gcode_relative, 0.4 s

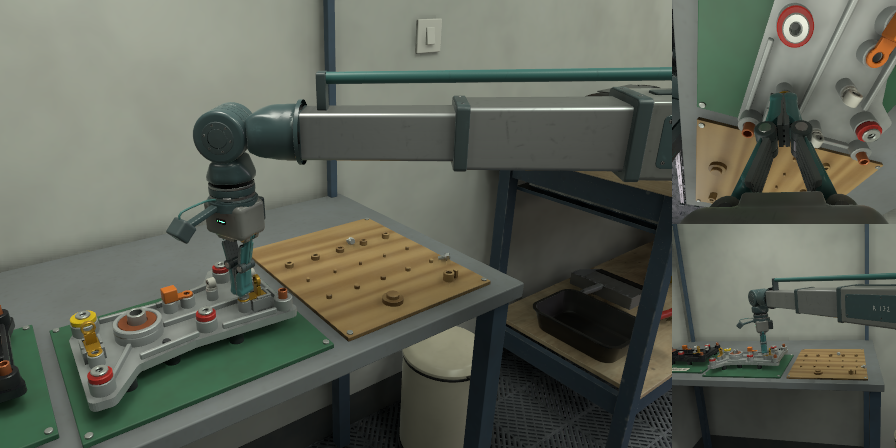R 659 -524 79, 0 0 -100, 38 -93 0, 0. Base. Camera 916 139 464, -50 -78 -38, -84 55 -1

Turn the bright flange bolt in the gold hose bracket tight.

G91 G1 X-0.1 Y0.2 Z0.3 A0.3 B-0.1 C50.9 S0.0
